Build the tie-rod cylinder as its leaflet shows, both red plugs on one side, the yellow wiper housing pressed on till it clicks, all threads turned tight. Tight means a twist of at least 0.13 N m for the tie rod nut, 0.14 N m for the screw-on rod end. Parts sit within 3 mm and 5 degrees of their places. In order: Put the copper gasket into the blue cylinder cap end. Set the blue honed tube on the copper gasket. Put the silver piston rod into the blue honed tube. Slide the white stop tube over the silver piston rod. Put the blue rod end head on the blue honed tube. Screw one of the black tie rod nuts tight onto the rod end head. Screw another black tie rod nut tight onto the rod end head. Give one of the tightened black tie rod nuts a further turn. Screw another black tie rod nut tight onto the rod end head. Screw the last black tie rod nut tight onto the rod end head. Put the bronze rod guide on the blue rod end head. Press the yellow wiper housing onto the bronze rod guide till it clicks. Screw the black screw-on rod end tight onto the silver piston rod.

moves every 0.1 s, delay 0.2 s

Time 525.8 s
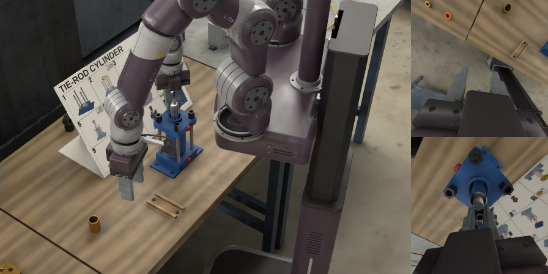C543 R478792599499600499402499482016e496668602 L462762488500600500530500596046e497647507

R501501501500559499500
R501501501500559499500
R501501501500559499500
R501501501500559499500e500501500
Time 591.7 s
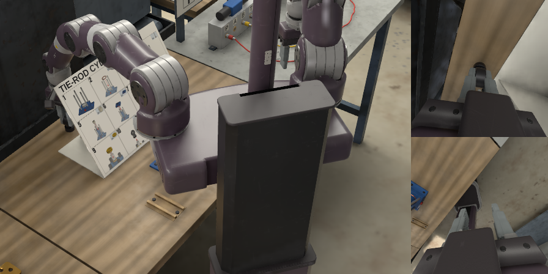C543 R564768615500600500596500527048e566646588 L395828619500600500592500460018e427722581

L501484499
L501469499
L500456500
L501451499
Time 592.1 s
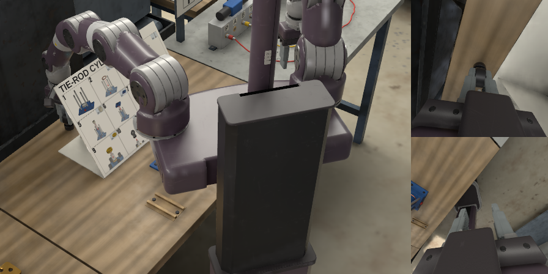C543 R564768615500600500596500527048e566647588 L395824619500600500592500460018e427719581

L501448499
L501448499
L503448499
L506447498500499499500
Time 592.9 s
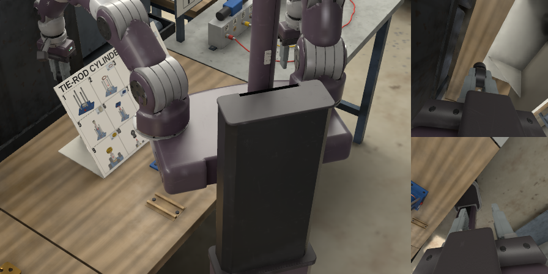C543 R564768615500600500596500527048e566646588 L397784618500600501593500462018e432683576

L532450487500493499500
L542463484500491499500
L551481480499489499500
L558495478499488499500
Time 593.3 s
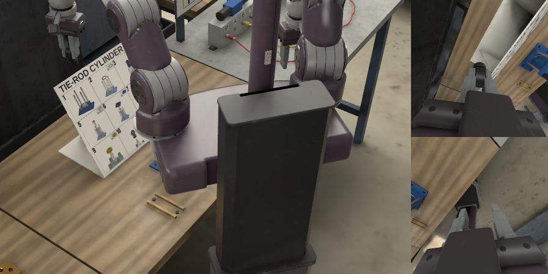C543 R564768615500600500596500527048e566647588 L410759613499600501596501471018e442663569

L559503477499487499500
L560507476499487499500
L559508476500487499500
L559508476500487499500
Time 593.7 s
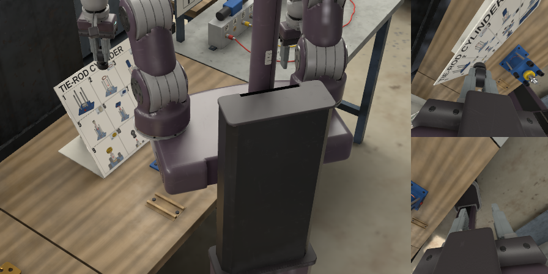C543 R565768615500600500596500527048e566647588 L433758605499600500599501489018e456653561

L559509476500488499500
L558509476500488499500
L557509477500487498500
L554509478499488498500
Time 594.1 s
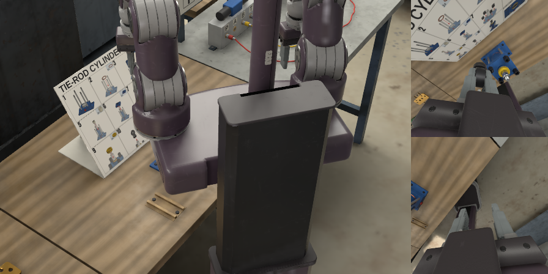C543 R565768615500600500596500527048e566647588 L455762596499600500600501506018e468648556

L542509483499491499500
L528508488500494499500
L514504493
hold
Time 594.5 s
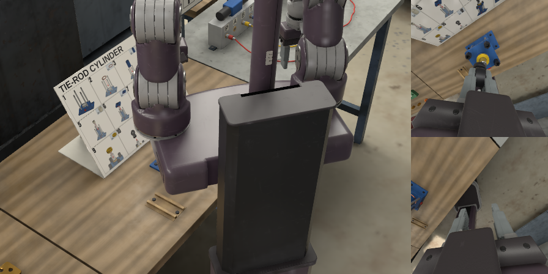C543 R565768615500600500596500527048e566647588 L477766588499600500598501522018e478648554

hold
L500499499
L500500499
L499506499500499500500
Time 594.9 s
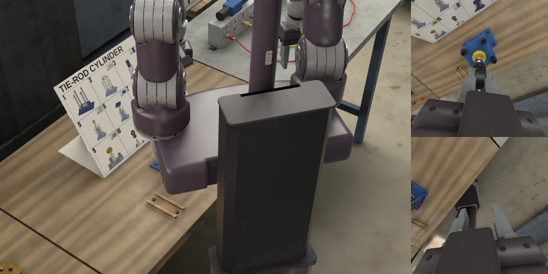C543 R565768615500600500596500527048e566647588 L481767586500600500597500524018e479648554

L498511500
L498510500
L499506499
L500502498
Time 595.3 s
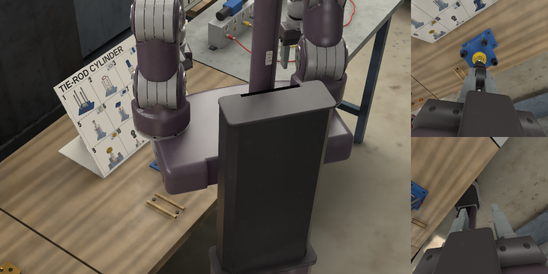C543 R565768615500600500596500527048e566647588 L480771587500600500597500525018e479650557

hold
hold
L500499499
hold
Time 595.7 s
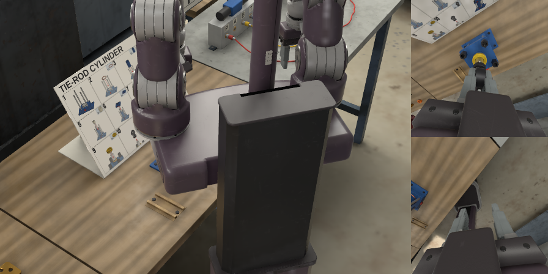C543 R565768615500600500596500527048e566647588 L480772587500600500597500525018e479651558

L500501499
L500502499500504500500
L500501499500521500500
L500501499500540500500
L500501499500549500500
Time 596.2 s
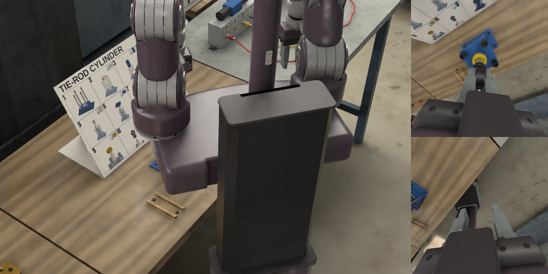C543 R565768615500600500596500527048e566647588 L480773587500600500597500525018e479652559

L500501499500551500500
L500501500500551500500
L500501500500552500500
L500501499500551500500
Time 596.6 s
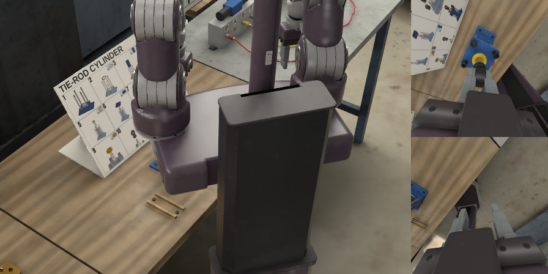C543 R565768615500600500596500527048e566647588 L480773587500600500591500459018e479652559

L500501499501551500500
L500501499501551500500
L500501500500552500500
L501501500500552500500
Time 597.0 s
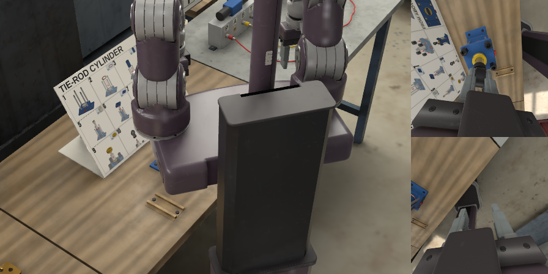C543 R565768615500600500596500527048e566647588 L480773587500600500546500411018e479652559

L501501499501552500500
L500501499501552500500
L500501499501548500500
L501501499501530500500
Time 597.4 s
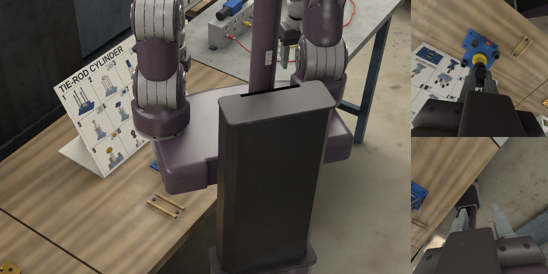C543 R565768615500600500596500527048e566647588 L480773587500600499463499407018e479652559

hold
hold
hold
L500502499501500500529
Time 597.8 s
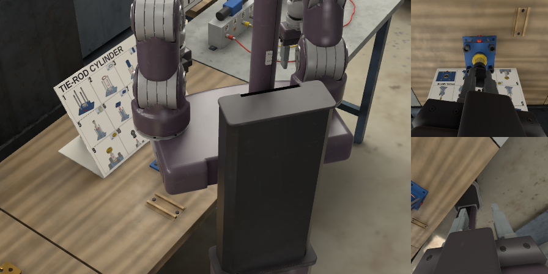C543 R565768615500600500596500527048e566647588 L480773587500600499426500433018e479652559

hold
hold
hold
L500499499500488500500
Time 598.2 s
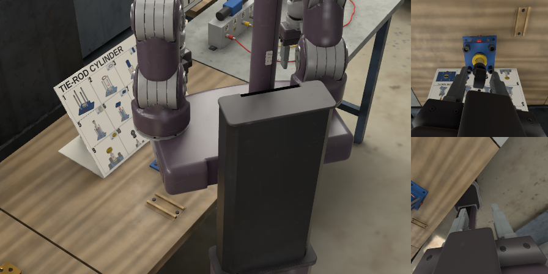C543 R565768615500600500596500527048e566647588 L480774587500600500426500433047e479652559

L500499499500465500500
L500499499500448500500
L500499498500444500500
L500499498500443499500
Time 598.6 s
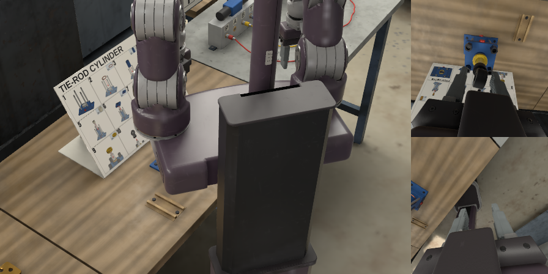C543 R565768615500600500596500527048e566647588 L480774587500600500436500423047e479652559

L500500499500443499500
L500500499500443500500
L500499499500443500500
L500499499500443500500
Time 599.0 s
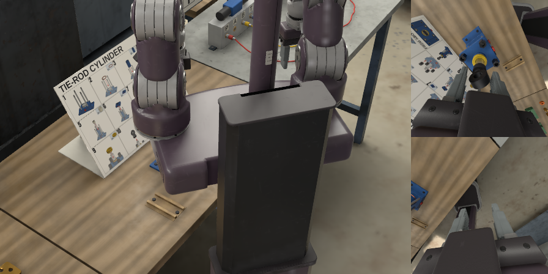C543 R565768615500600500596500527048e566647588 L480774587501600500525500403047e479652559

L500499499499443500500
L500499499499443499500
L500500499500442500500
L500500498500443500500
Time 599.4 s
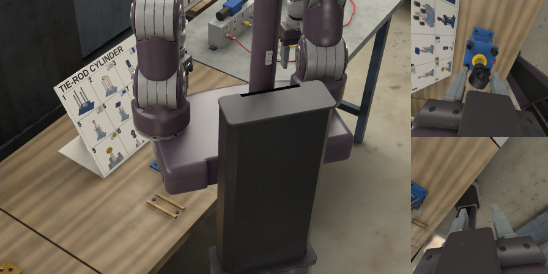C543 R565768615500600500596500527048e566647588 L480773587500600500590500455047e479652560

L500499498500443500500
L500499499500443500500
L500500499500443500500
L500500499500443499500
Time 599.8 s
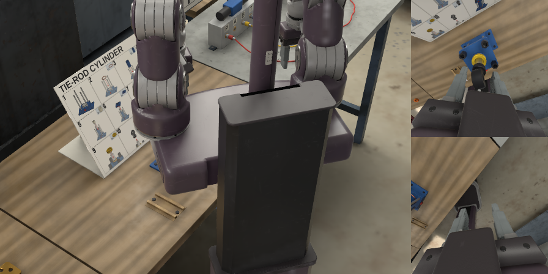C543 R565768615500600500596500527048e566647588 L480773587500600500592500539047e479652560

L500499498500443499500
L499499498500443500500
L500499499500443500500
L500500499500443500500
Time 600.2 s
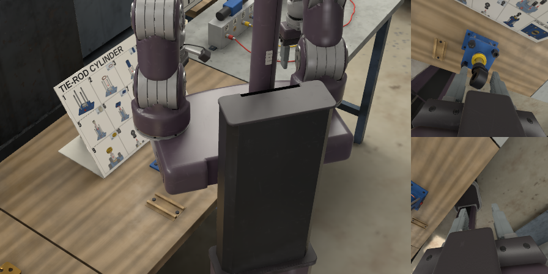C543 R565768615500600500596500527048e566647588 L480774587500600500541500591047e479652560

L500499499500443500500
L500499499500456500460
L500499499500479500460
L500500498500495500460
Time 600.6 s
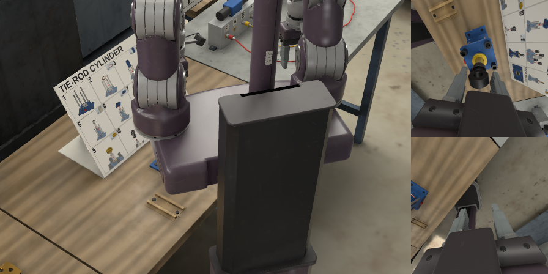C543 R565768615500600500596500527048e566647588 L480774587500600500448501586047e479652560

L500499499500500500490
L500499499500513500490
L499499499500536500490
L499499499501552500500
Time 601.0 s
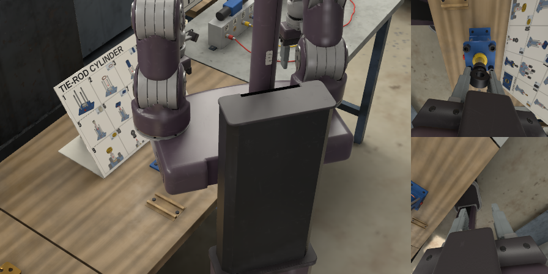C543 R565768615500600500596500527048e566647588 L480774587500600500433500574036e479652560

L500500499501556500500
L500500499501556500500
L500499499501557500500
L499499500501557500500
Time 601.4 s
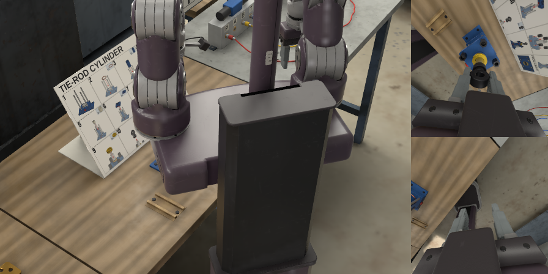C543 R565768615500600500596500527048e566647588 L480774587500600499493501600035e479652560

L499499500501557500500
L500499500501557500500
L500500500501557500500
L500500499501557500500
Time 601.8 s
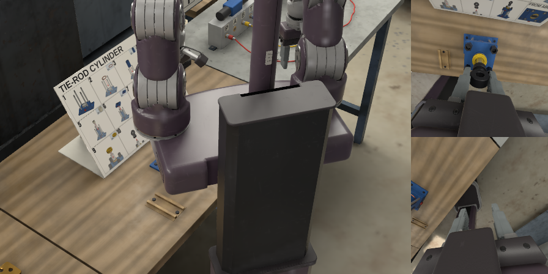C543 R565768615500600500596500527048e566647588 L480774587500600499563500578035e479652560

L500499499501557500500
L500499500500557500500
L500499500500557500500
L500499499501557500500
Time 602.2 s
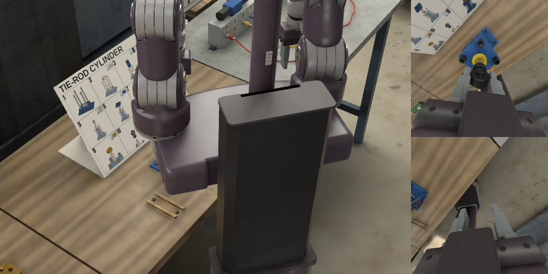C543 R565768615500600500596500527048e566647588 L480774587500600500600500493035e479652560

L500499499501558500500
L501499500501557500500
L501499500500557500500
L501499499501557500500
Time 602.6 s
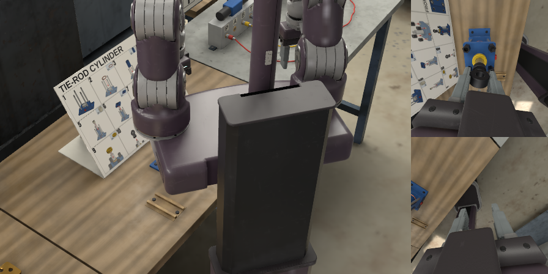C543 R565768615500600500596500527048e566647588 L480774587500600500559500420035e479652560

L501499499501557500500
L501499499501557500500
L500499499501557500500
L500499499501544500500
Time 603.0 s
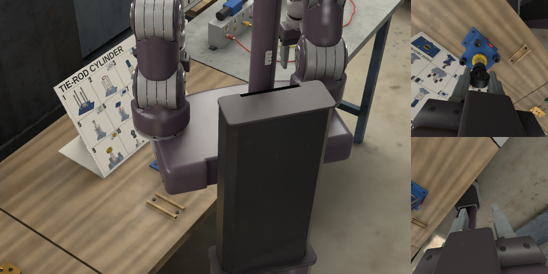C543 R565768615500600500596500527048e566647588 L480774587500600500479500402035e479652560

L501499499501522500500
hold
hold
hold
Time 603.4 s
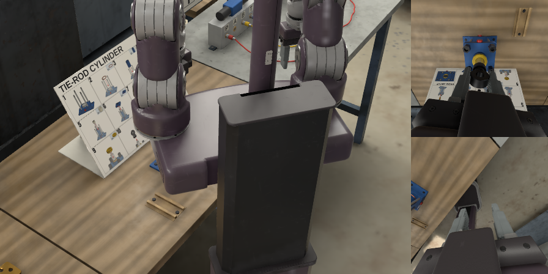C543 R565768615500600500596500527048e566647588 L480774587500600500426500433035e479652560

L500499499500500500512
hold
hold
hold
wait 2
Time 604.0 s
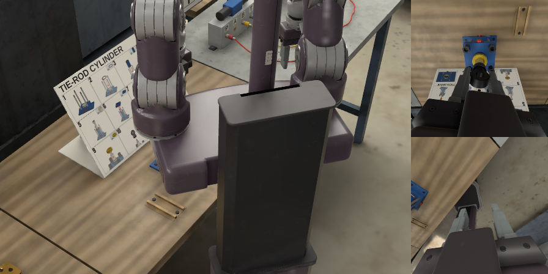C543 R565768615500600500596500527048e566647588 L480774587500600500426500433035e479652560

hold
hold
L500500499500487499500
L500500499500464499500
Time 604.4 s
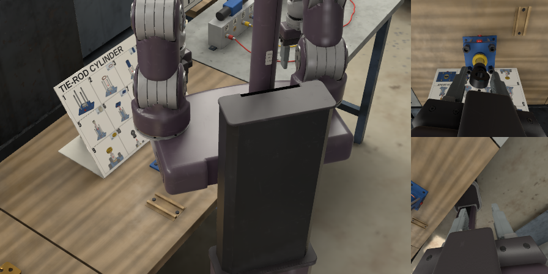C543 R565768615500600500596500527048e566647588 L480774587500600500426500433047e479652560

L500499499500449500500
L500499498500444500500
L500499498500443500500
L500499499500443500500
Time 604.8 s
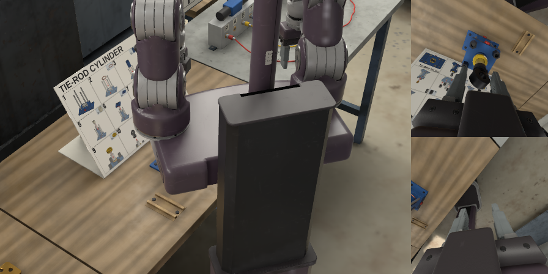C543 R565768615500600500596500527048e566647588 L480774587500600500472500404047e479652560

L500500499500443500500
L500500499499443500500
L500499498499442499500
L500499499500442500500
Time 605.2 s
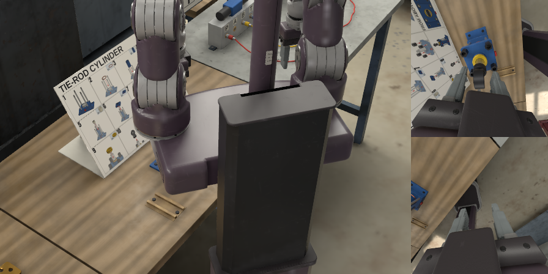C543 R565768615500600500596500527048e566647588 L480774587500600500554500416047e479652560

L500499499500443500500
L500500498500443500500
L500500498500443500500
L500499499500443500500
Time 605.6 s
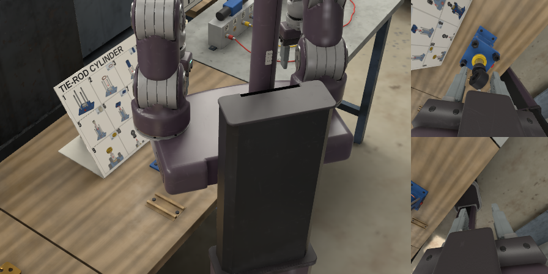C543 R565768615500600500596500527048e566647588 L480774587500600500599500487047e479652560

L500499499500443499500
L500499499500443499500
L500499499500443500500
L500499499500444500500
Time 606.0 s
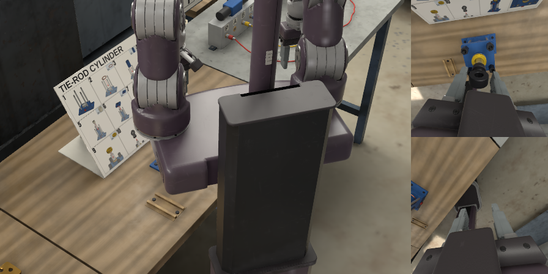C543 R565768615500600500596500527048e566647588 L480774587500600500575500566047e479652560

L500499498500444500500
L500499498500443500500
L500500499500443500500
L499500499500443500500
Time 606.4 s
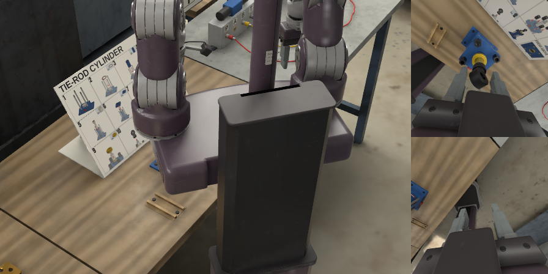C543 R565768615500600500596500527048e566647588 L480774587500600500499500600047e479652561

L499499499500456500460
L500499499500479500460
L500499499501495500460
L500500499501500500481
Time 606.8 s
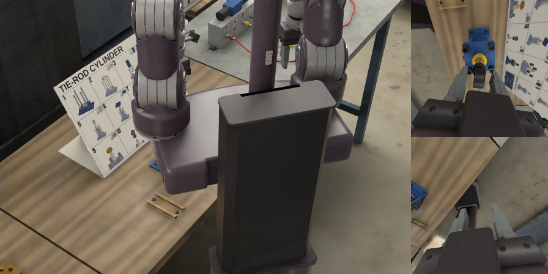C543 R565768615500600500596500527048e566647588 L480774587500600499434501575029e479652561

hold
hold
L500501499500513500500
L500501499500536500500
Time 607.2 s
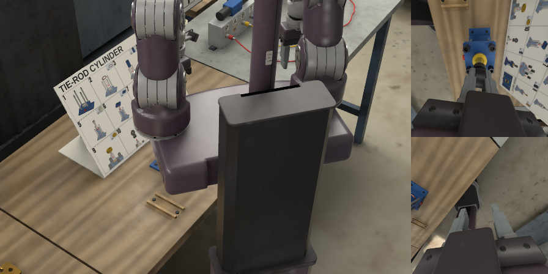C543 R565768615500600500596500527048e566647588 L480773587500600500433500574018e479652561

L500501499500552500500
L500501499500557500500
L500501499501558500500
L500501499501559500500
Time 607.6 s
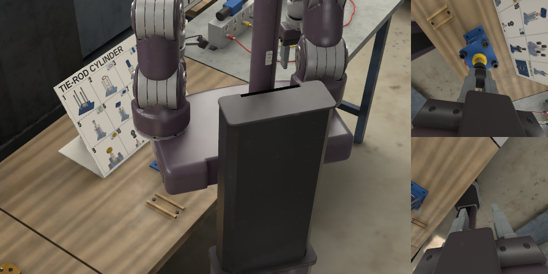C543 R565768615500600500596500527048e566647588 L480774587500600500482500598018e479652561

L500501499500558500500
L500501499501558500500
L500501499501558500500
L500501500501559500500
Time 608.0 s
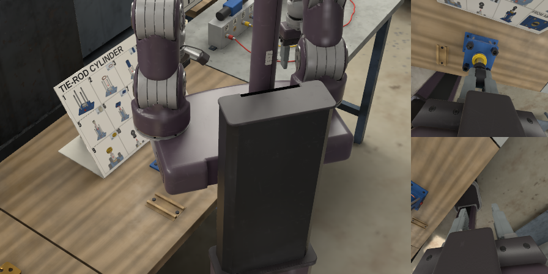C543 R565768615500600500596500527048e566647588 L480774587500600500562500578018e479652561

L500501499501559500500
L500501499501558500500
L500501499501558500500
L500501500501558500500
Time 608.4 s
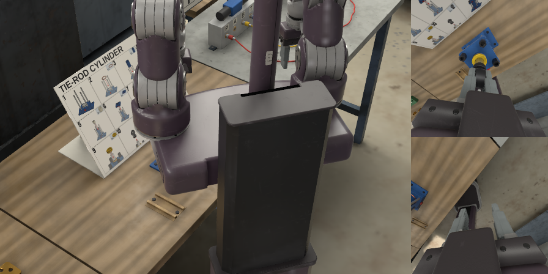C543 R565768615500600500596500527048e566647588 L480774587500600499600500504018e479652560

L500501499501559500500
L500501499501559500500
L500501499501558499500
L500501499501558499500
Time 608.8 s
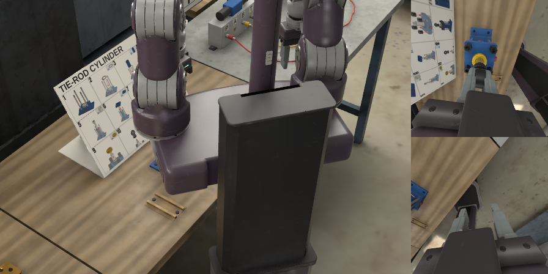C543 R565768615500600500596500527048e566647588 L480774587500600500568500427018e479652560

L501501499501558500500
L501501499500558500500
L500501499500558499500
L500501499500558499500
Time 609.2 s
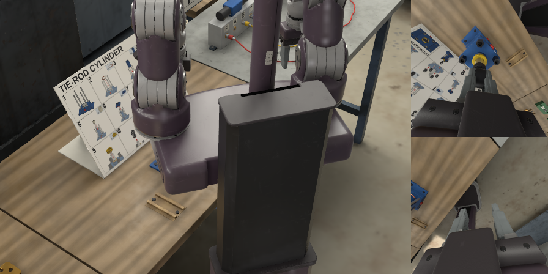C543 R565768615500600500596500527048e566647588 L480774587499600500490500401018e479652560

L500500499500545500500
L500500499500523499500
hold
hold
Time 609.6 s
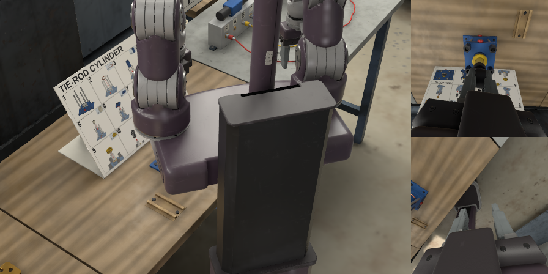C543 R565768615500600500596500527048e566647588 L480774587500600500427500431018e479652560

hold
L501500499500500500529
hold
hold
